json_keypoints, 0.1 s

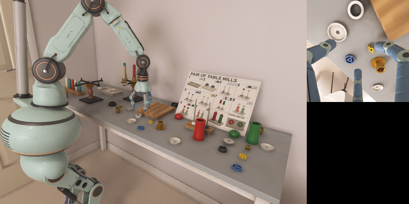R 320 -283 99, 0 0 -100, 45 -89 0, 76, tips 0 -53 147, 37 21 147, -37 21 147. Base. Camera -415 -940 475, 74 58 -33, 63 -78 3
{"arm": {"points": [320.0, -283.0, 219.1, 298.0, -239.6, 99.3, 341.0, -325.9, 98.9], "thumb": [0.0, -52.6, 146.7], "index": [37.4, 21.4, 146.9], "middle": [-37.3, 21.4, 146.8]}, "base": [0.0, 0.0, 0.000]}

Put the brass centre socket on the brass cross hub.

{"arm": {"points": [321.9, -323.3, 211.1, 302.4, -287.4, 90.9, 341.9, -360.2, 91.3], "thumb": [0.0, -43.6, 146.7], "index": [32.5, 18.4, 146.9], "middle": [-32.3, 18.4, 146.8]}, "base": [-0.1, 0.1, 0.000]}
